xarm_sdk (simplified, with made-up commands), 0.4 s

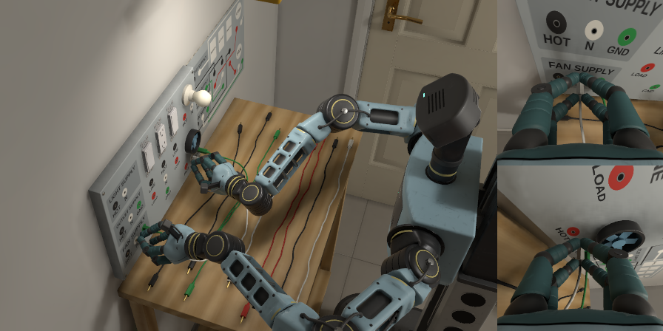R 646 11 101, 88 -45 -17, 0 -35 94, 0, tips 19 -6 131, 19 6 131, -19 9 131, -19 -9 132. L 646 313 134, 91 -10 -41, -3 -98 17, 0, tips 19 5 131, 19 -7 131, -19 -9 131, -19 9 131. Base. Camera 175 963 1169, 23 -66 -71, -94 -33 0
right.set_servo_cartesian([645.9, 11.5, 100.6, 100.3, -17.6, 59.7])
right.set_gripper_position(0)
right.move_thumb(18.6, -5.7, 130.9)
right.move_index(18.6, 6.5, 131.1)
right.move_middle(-18.6, 9.2, 131.2)
right.move_ring(-18.6, -9.0, 132.1)
left.set_servo_cartesian([646.4, 313.2, 133.8, 157.0, -63.5, 19.3])
left.set_gripper_position(0)
left.move_thumb(18.6, 4.9, 131.0)
left.move_index(18.6, -7.1, 131.2)
left.move_middle(-18.6, -8.8, 131.2)
left.move_ring(-18.6, 9.0, 131.3)
base.move(0.0, 0.0, 0.0)

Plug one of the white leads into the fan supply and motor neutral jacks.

right.set_servo_cartesian([662.2, 8.5, 97.8, 100.3, -17.6, 59.9])
right.move_thumb(18.6, -2.2, 129.4)
right.move_index(18.6, -0.4, 128.4)
right.move_middle(-18.6, 1.6, 128.6)
right.move_ring(-18.6, 1.0, 128.1)
left.set_servo_cartesian([662.6, 312.9, 130.7, 156.9, -63.8, 19.4])
left.move_thumb(18.6, -0.2, 128.8)
left.move_index(18.6, -0.1, 127.6)
left.move_middle(-18.6, -0.4, 127.8)
left.move_ring(-18.6, 0.4, 128.0)
base.move(0.2, 0.0, 0.0)
